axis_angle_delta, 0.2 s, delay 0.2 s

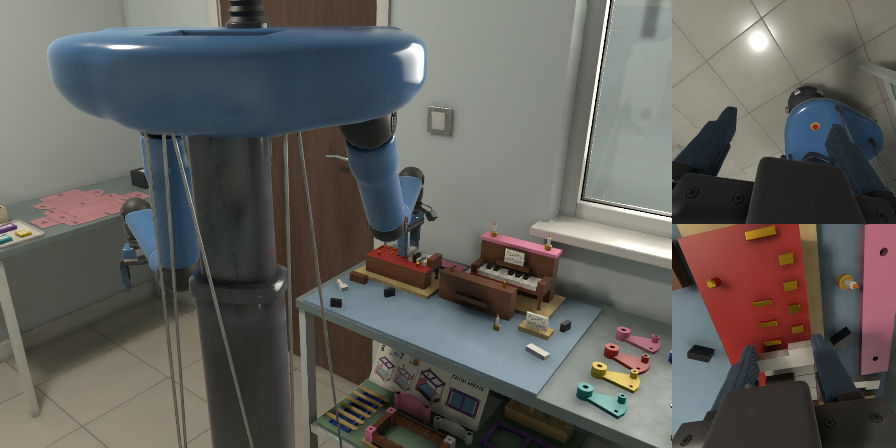R 606 -284 837, 0 0 -100, 87 -49 0, 55. L 310 440 809, 0 0 -100, 30 -95 0, 94. Base. Camera -1043 -350 1563, 92 16 -37, 17 -99 -1

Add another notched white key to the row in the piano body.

right position: 0.0 -0.1 -1.1; gripper: 4.7
left position: 0.0 0.0 0.0
base: 0.0 0.0 0.0
